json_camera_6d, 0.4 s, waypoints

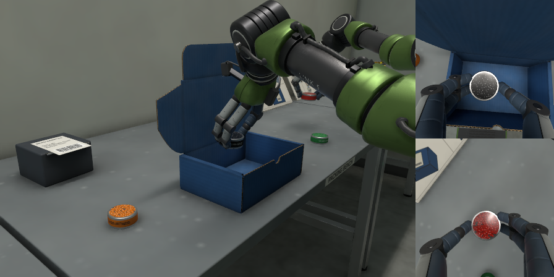R 346 -154 1175, -1 77 63, 100 1 1, 42, tips 0 -29 145, 12 30 146, -12 31 146. L 52 -7 700, -34 77 54, 65 -22 73, 42, tips 0 30 145, 12 -29 146, -12 -30 146. Base. Camera 317, 1 -95 -30
{"right": {"position": [0.346, -0.154, 1.175], "rotation": [-0.002, -0.634, 0.773, 1.000, 0.008, 0.008], "gripper": 0.042, "thumb": [0.000, -0.029, 0.145], "index": [0.012, 0.030, 0.146], "middle": [-0.012, 0.031, 0.146]}, "left": {"position": [0.052, -0.007, 0.700], "rotation": [-0.678, -0.599, 0.427, 0.650, -0.217, 0.728], "gripper": 0.042, "thumb": [0.000, 0.030, 0.145], "index": [0.012, -0.029, 0.146], "middle": [-0.012, -0.030, 0.146]}, "base": [0.000, 0.000, 0.000]}

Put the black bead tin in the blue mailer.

{"right": {"position": [0.346, -0.154, 1.175], "rotation": [0.000, -0.634, 0.773, 1.000, 0.009, 0.008], "gripper": 0.027, "thumb": [0.000, -0.014, 0.141], "index": [0.012, 0.017, 0.143], "middle": [-0.012, 0.017, 0.143]}, "left": {"position": [0.042, 0.034, 0.727], "rotation": [-0.697, -0.555, 0.454, 0.651, -0.225, 0.725], "gripper": 0.027, "thumb": [0.000, 0.015, 0.142], "index": [0.012, -0.016, 0.143], "middle": [-0.012, -0.019, 0.144]}, "base": [0.000, 0.000, 0.000]}
